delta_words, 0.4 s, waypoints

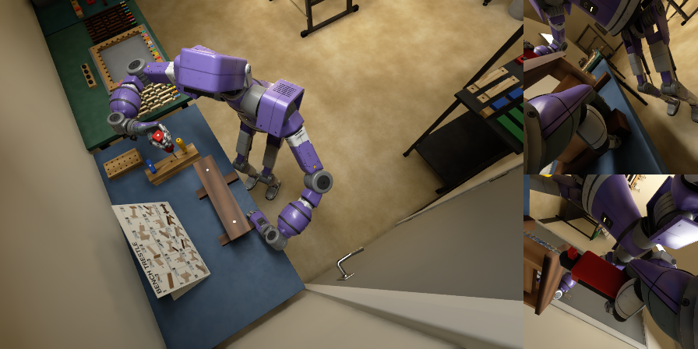R -435 937 494, 57 3 -82, 82 -4 57, 1, tips 13 39 121, 21 59 123, 4 50 124, -12 51 120. L -102 1288 265, -29 96 6, 48 20 -85, 38, tips 14 -20 124, 18 -73 125, 4 -74 125, -12 -75 121. Base. Camera 2111, -6 93 36, 100 6 0

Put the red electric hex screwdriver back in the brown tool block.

R left 63 down 63 away 29 cw 2 close 1t501509497i499493498m500497498r500500500 L right 1 tipaway 0 close 15t507450475i502532488m501518494r501508499 B500500500
